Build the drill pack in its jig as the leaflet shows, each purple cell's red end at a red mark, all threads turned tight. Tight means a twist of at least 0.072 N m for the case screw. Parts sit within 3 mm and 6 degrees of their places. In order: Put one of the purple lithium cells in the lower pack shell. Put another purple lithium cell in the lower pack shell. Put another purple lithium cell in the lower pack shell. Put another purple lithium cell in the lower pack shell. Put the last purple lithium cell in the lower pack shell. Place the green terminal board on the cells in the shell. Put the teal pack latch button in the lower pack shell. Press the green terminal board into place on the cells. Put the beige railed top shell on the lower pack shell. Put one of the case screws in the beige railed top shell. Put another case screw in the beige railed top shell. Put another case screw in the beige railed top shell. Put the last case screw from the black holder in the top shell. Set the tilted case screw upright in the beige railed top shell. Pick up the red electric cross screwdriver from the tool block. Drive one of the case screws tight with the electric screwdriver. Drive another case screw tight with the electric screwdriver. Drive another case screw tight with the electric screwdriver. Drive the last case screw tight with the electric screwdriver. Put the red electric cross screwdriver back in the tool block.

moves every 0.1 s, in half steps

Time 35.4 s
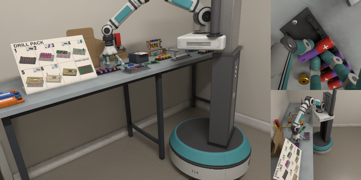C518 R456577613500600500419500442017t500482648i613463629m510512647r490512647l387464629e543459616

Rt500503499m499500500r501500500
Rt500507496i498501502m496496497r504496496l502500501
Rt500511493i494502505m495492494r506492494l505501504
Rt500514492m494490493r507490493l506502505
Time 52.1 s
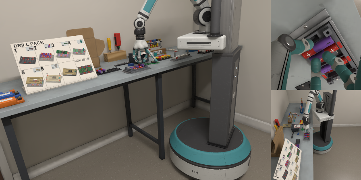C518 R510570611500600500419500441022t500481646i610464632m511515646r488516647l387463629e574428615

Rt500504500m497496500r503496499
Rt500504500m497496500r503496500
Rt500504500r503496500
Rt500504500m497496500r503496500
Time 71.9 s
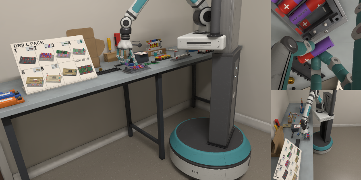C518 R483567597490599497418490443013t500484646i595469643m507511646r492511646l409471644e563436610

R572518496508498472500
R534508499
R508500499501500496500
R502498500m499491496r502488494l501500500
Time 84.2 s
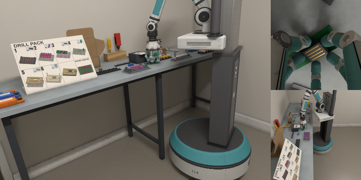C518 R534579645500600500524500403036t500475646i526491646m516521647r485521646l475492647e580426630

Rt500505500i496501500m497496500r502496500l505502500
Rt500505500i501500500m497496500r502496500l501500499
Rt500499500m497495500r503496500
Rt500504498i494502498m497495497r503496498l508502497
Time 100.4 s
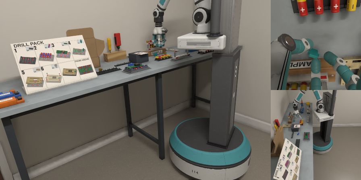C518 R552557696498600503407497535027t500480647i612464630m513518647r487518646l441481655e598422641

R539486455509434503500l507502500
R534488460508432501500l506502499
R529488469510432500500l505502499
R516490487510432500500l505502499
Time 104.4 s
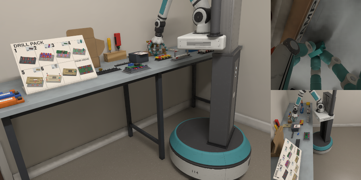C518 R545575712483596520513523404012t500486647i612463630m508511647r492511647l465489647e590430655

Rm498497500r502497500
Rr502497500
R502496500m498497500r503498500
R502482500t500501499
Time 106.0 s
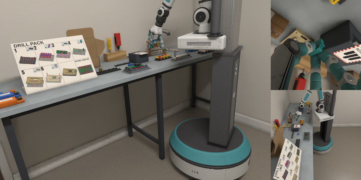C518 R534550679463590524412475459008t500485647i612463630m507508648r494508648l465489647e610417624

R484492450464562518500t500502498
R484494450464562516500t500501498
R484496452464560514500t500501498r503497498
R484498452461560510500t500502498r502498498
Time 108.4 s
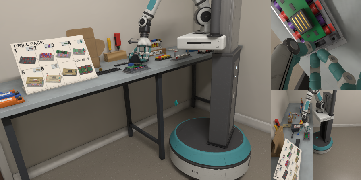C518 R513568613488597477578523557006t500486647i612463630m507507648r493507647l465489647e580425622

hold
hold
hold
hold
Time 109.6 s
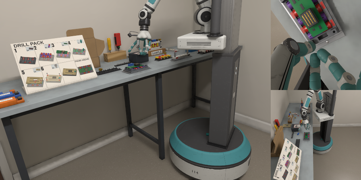C518 R513556613487597477578524558006t500486647i612463630m507507647r493507647l465489647e590421621

hold
hold
hold
R502498502
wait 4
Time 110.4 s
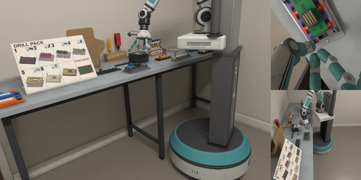C518 R513555613488597477578524558006t500486647i612463630m507507647r493507647l465489647e591421621

B498501500
B490504500
R502498500 B480507500
B469511500
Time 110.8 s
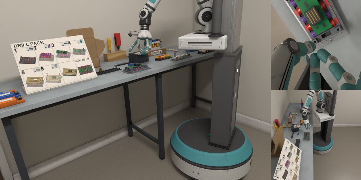C518 R515556610488597477578524558006t500486647i612463630m507507648r493507647l465489647e593421617

B460515500
R504498499 B453518500
B447519500
B443521500
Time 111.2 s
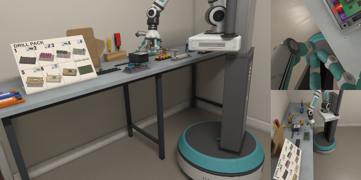C518 R528555592488597477578524558006t500486647i612463630m507507647r493507647l465489647e606421599

B440522500
B439522501
B440522501
B444521500
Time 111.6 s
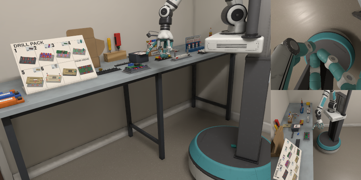C518 R545555568488597477578524558006t500486647i612463630m507507647r493507647l465489647e622421576

B448519500
B455516500
B463514500
B472511500
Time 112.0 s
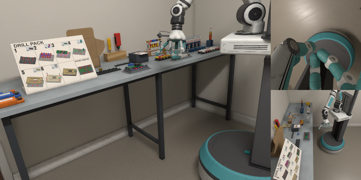C518 R558555551487597477578524558006t500486647i612463630m507507647r493507647l465489647e635421558

B481507500
B491503500
hold
hold
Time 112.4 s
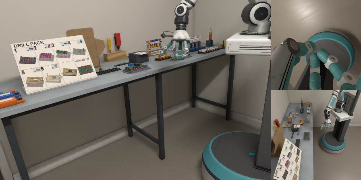C518 R561555546488597477578524558006t500486647i612463630m507507647r493507647l465489647e638421554

hold
hold
hold
hold
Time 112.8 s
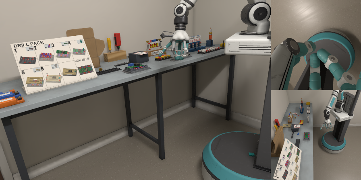C518 R561555546488597477578524558006t500486647i612463630m507507647r493507647l465489647e638421554

hold
hold
R502502500
R502512500e500512500
R502522502e502526500
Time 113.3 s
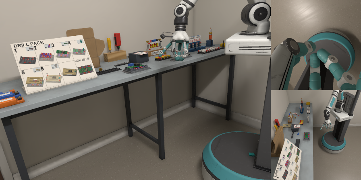C518 R561557546488597477578524558006t500486647i612463630m507507647r493507647l465489647e638422554

R502530502e502534500
R502538502e498538500
R502548500e492542501
R502546500e494542501
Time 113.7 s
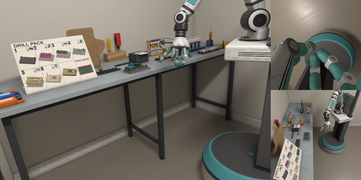C518 R561566546488597477578524558006t500486647i612463630m507507647r493507647l465489647e637431554

R502540502e500540500
R504540501e500542500
R504540499e500542500
R502540500e498542500
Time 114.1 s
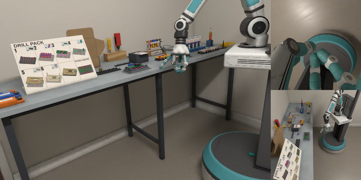C518 R561576546488597477578524558006t500486647i612463630m507507647r493507647l465489647e637440554

R502536502e500540500
R502538502e500540500
R502536500e502540500
R502538500e500540500
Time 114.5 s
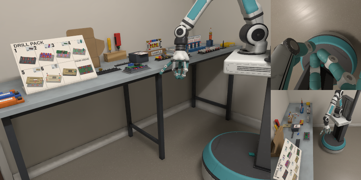C518 R561585546488597477578524558006t500486647i612463630m507507648r493507647l465489647e637449554

R502538502e498540500
R502536502e500538500
R502536500e502538500
R502538500e500540500
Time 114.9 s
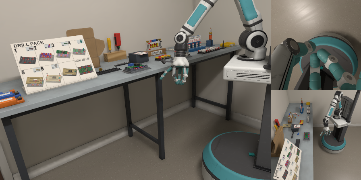C518 R561593546488597477578524558006t500486647i612463630m507507647r493507647l465489647e637458554

R502536500e500540500
R502538502e500540500
R502538502e500540500
R502538500e500540500
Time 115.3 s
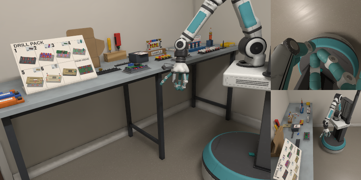C518 R561602546488597477578524558006t500486647i612463630m507507647r493507647l465489647e637467554

R502532500e504538499
R502524500e510536498
R502514502e508524499
hold
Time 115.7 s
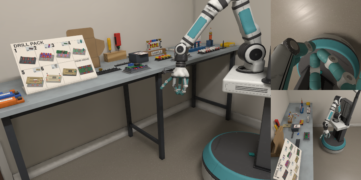C518 R561608546488597477578524558006t500486647i612463630m507507648r493507647l465489647e638474554

hold
hold
hold
R502500500
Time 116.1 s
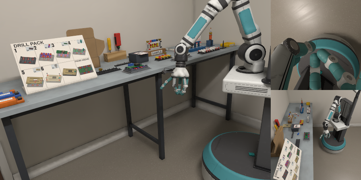C518 R561608546488597477578524558006t500486647i612463630m507507647r493507647l465489647e638474554

R504510501500496500500
R512544512501480496500
R520578523503466493500
R528592526503460493500
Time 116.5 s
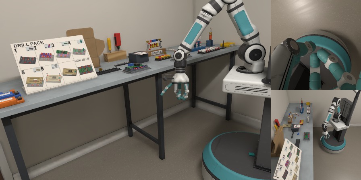C518 R564621550495597477567520571006t500486647i612463630m507507647r493507647l465489647e630477556

R534592523501460494500
R538590520499460494500
R544588519499460492500
R547586517497460492500
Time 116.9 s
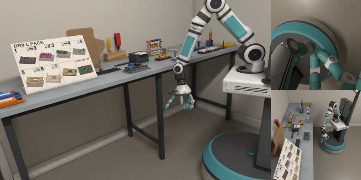C518 R573641554509597476543518589006t500486647i612463630m507507647r493507647l465489647e613487560

R551584514495462495500
R555582511493462495500
R558578511491462493500
R564576508489462494500
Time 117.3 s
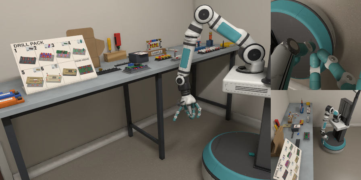C518 R585659557521594474517522596006t500486647i612463630m507507647r493507647l465489647e601500566

R566574506487462496500
R567572503487464496500
R573568498487464496500
R576566496485464496500
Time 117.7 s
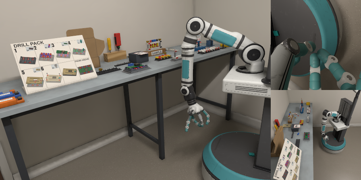C518 R601675557532591472490532594006t500486647i612463630m507507647r493507647l465489647e591515572

R576562496481466497500
R580558493481466497500
R581556489481468497500
R585552484479468497500
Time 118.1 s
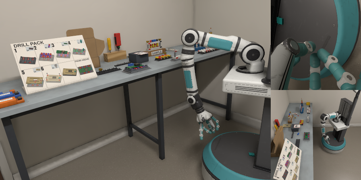C518 R619689556542585468469547583006t500486647i612463630m507507647r493507647l465489647e586532578

R586550482478468500500
R586546482478470500500
R588542480476470500500
R589536475474470500500
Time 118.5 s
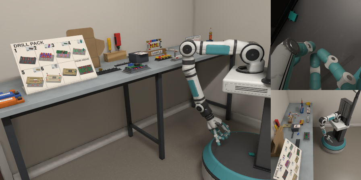C518 R639699551551578464451561563006t500486647i612463630m507507647r493507647l465489647e584549583

R589532472474472500500
R590530469474474500500
R583526472476476502500
R548514484486486502500
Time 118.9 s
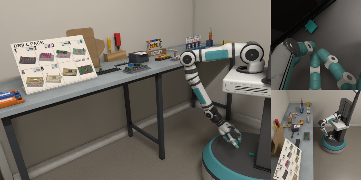C518 R658705546558571460442571540006t500486647i612463630m507507647r493507647l465489647e585565586

hold
hold
R500498500
hold
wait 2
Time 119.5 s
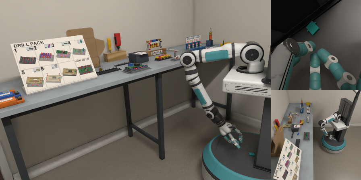C518 R658705545558571460441571540006t500486647i612463630m507507647r493507647l465489647e585567586

R500500498
hold
hold
hold
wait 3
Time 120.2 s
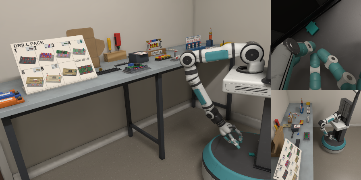C518 R658705545558571460441571540006t500486647i612463630m507507647r493507647l465489647e585567586

Rt500521489i496502503m503507501r497507501l490497500
Rt500527480i485505511
Rt500527476i485505511m503507501r497507501l490497499
Rt500523472i484505510m504506500r496506500
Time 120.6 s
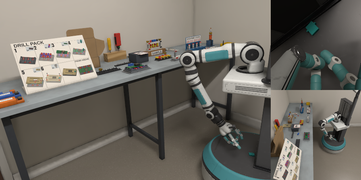C518 R658705545558571460441571540015t500513626i599468639m509513648r490513648l456486647e585567586

Rt500517476i484505509m505506500r495506500
Rt500512483i483505508m505506500r495506500
Rt500506491i483506507m505506500r495506500
Rt500502494i483506506m504506499r496506499
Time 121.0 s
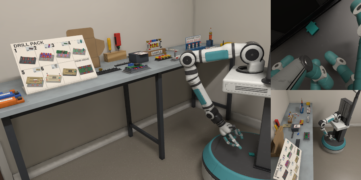C518 R658705545558571460441571540036t500528606i581474648m515520648r485520648l454485646e585567586

Rt500500494i483506505m504506499r496506499
Ri485505503m504506499r496507499
Ri489503501m505508500r494508500
Ri493502500m506509500r494509500
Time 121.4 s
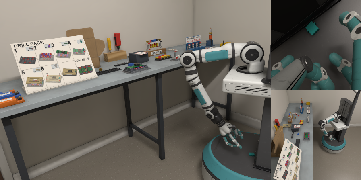C518 R658705545558571460441571540048t500528600i564479651m519527647r480527647l454485646e585567586

Ri494502499m496495501r493510501
Ri494502499m496494501r493510501
Ri494502499m491487494r492510500
Ri494502499m491487493r493510499
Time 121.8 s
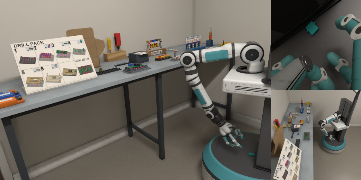C518 R658705545558571460441571540051t500528600i557481650m515520645r472539648l454485646e585567586

Ri494502499m491487493r493510499
Ri494502498m491488492r494508499
Ri495502498m491488491
Ri495502498m492489490
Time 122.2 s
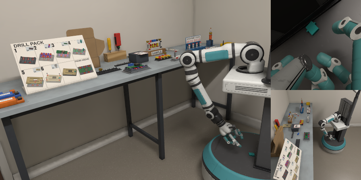C518 R658705545558571460441571540047t500528600i550484648m504506636r466547646l454485646e585567586

Ri496501498m492489489
Rm493490489
Rm493491488
Rm494491488
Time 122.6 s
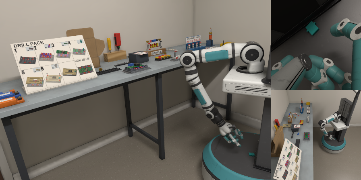C518 R658705545558571460441571540047t500528600i547485647m496494623r465548646l454485646e585567586

Rm494492487
Rm495493487r507490500
Rm495493486r504494503
Rm495493486r504494503
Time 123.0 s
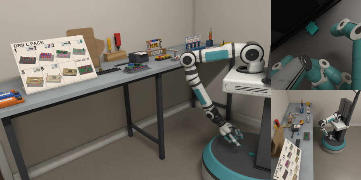C518 R658705545558571460441571540046t500528599i547485647m493490615r469542648l454485646e585567586

Rm495494486r510486497
Rm496494486r510486497
Rm496494486r510486496
Rm496494486r510487495
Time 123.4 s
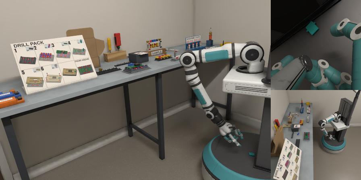C518 R658705545558571460441571540036t500529597i547485647m492490613r479528645l454485646e585567586

Rm496494486r510487494
Rr509487493
Rr509488492
Rr508488491
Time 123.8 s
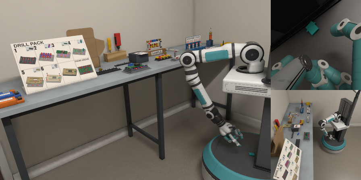C518 R658705545558571460441571540023t500529597i547485647m492489612r490513637l454485646e585567586

Rm496494486r508489491
Rr508490490
Rm499498503r504495501
Rm502502507r492511509
